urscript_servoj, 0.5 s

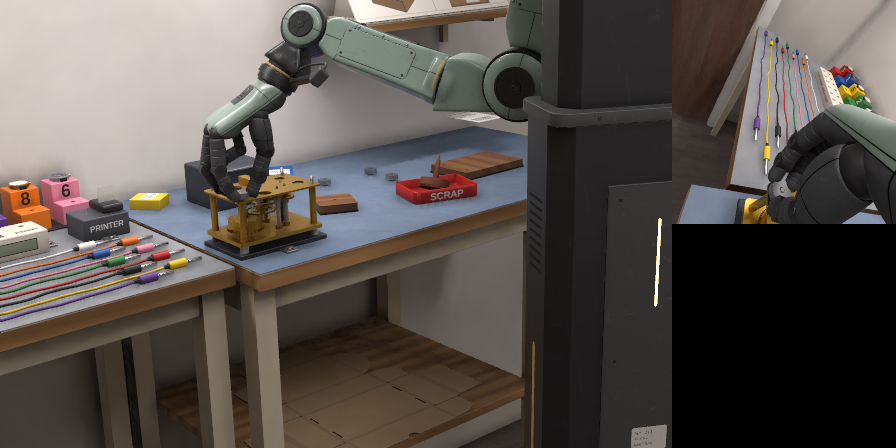R joints -56 5 103 24 -80 -39, 275 460 111, 0 -1 -100, -12 99 0, 12, tips 17 41 148, 31 71 150, 8 73 149, -14 52 67. Torso joints 809. Base. Camera -1268 537 510, 95 -14 -29, -15 -99 -4
servoj([-0.9766, 0.0932, 1.7923, 0.4115, -1.3894, -0.6800])
rq_move(228)
set_thumb([0.017, 0.041, 0.148])
set_index([0.031, 0.071, 0.150])
set_middle([0.008, 0.073, 0.149])
set_ring([-0.014, 0.052, 0.067])
set_torso([0.809])
set_base([0.000, 0.000, 0.0000])

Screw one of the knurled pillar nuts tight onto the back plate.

servoj([-1.0418, 0.0401, 1.8545, 0.2287, -1.2910, -0.3713])
rq_move(254)
set_thumb([0.023, 0.064, 0.140])
set_index([0.028, 0.059, 0.146])
set_middle([0.007, 0.061, 0.144])
set_ring([-0.014, 0.052, 0.068])
set_base([0.000, 0.000, -0.0005])
